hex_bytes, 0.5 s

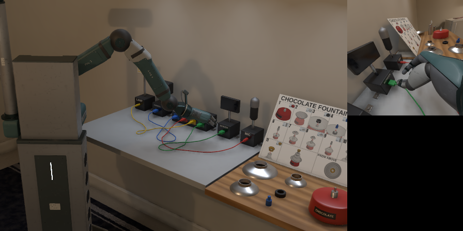R 190 843 2043, 53 62 58, 74 -1 -67, 10, tips 15 29 124, 15 64 125, 6 43 74. Base. Camera 946, 0 37 93, 100 -1 0

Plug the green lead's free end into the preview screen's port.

83E7B675C800800800E60800800800800800800800800800800800800
